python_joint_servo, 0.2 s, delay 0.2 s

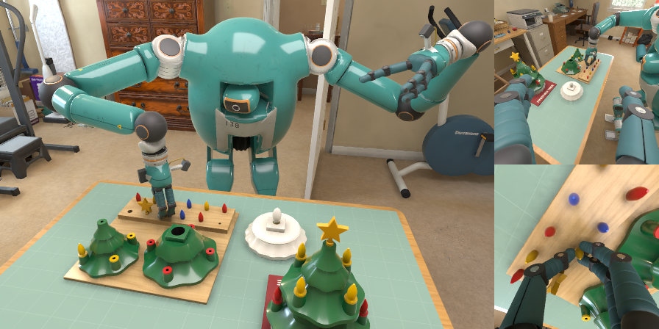R joints 72 73 -55 122 76 -84 37, 425 -240 39, 1 1 -100, 89 46 1, 2, tips 0 -9 146, 12 12 147, -12 8 147. L joints 43 63 34 107 -56 95 -127, 428 290 365, 19 -89 -41, -98 -19 -4, 126, tips 0 75 145, 12 -74 147, -12 -74 147. Torso joints 386. Base. Camera 1129 -82 553, -87 8 -48, 8 100 1
right.servo_j([1.256, 1.280, -0.967, 2.121, 1.320, -1.474, 0.639])
right.gripper.move(0.002)
right.move_thumb(0.000, -0.009, 0.146)
right.move_index(0.012, 0.012, 0.147)
right.move_middle(-0.012, 0.008, 0.147)
left.servo_j([0.748, 1.092, 0.588, 1.867, -0.985, 1.665, -2.211])
left.gripper.move(0.126)
left.move_thumb(0.000, 0.075, 0.145)
left.move_index(0.012, -0.074, 0.147)
left.move_middle(-0.012, -0.074, 0.147)
torso.move(0.386)
base.move(0.000, 0.000, 0.000)

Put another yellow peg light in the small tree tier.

right.servo_j([1.296, 1.309, -0.933, 2.123, 1.387, -1.510, 0.597])
right.gripper.move(0.000)
right.move_thumb(0.000, -0.005, 0.144)
right.move_index(0.012, 0.008, 0.146)
right.move_middle(-0.012, 0.006, 0.146)
